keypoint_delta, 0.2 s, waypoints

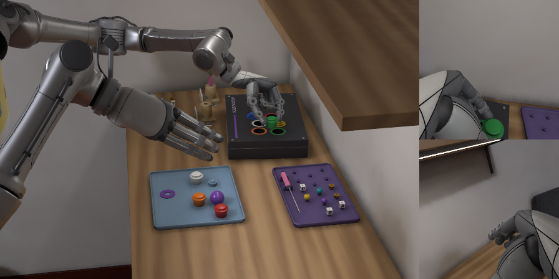R -47 557 1083, 56 66 50, 68 -2 -74, 104, tips 9 -10 133, 25 112 135, 7 113 135, -11 113 131. L 142 812 1644, 27 77 -58, -89 -3 -46, 17, tips 15 -28 134, 17 -73 135, 7 -48 69, -11 -46 61. Base. Camera 1680, -1 47 88, 100 2 0

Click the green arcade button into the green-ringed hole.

R500500500 L514508518516500508488499495t500492499i500507499m500500500r500501501 B500500500
